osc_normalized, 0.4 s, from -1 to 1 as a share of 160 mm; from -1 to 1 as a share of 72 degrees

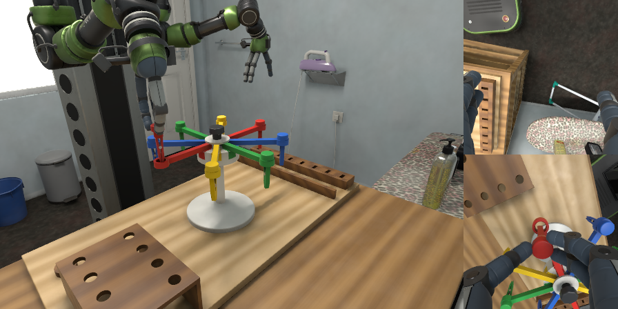R 448 -304 285, -3 1 -100, -84 54 3, 16, tips 0 -17 145, 12 15 146, -12 18 146. L 330 382 260, 0 0 -100, 17 99 0, 126, tips 0 75 145, 12 -74 147, -12 -74 147. Base. Camera 836 -678 449, -48 78 -41, 86 51 -3

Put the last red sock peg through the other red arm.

[-0.005, -0.004, -0.242, 0.000, 0.000, 0.000, 0.98, 0.000, 0.000, 0.000, 0.000, 0.000, 0.000, 0.000, 0.000, 0.000, 0.000, 0.000, 0.000, 0.000, 0.000, 0.000, -1.00, 0.000, 0.000, 0.000, 0.000, 0.000, 0.000, 0.000, 0.000, 0.000, 0.000, 0.000, 0.000]
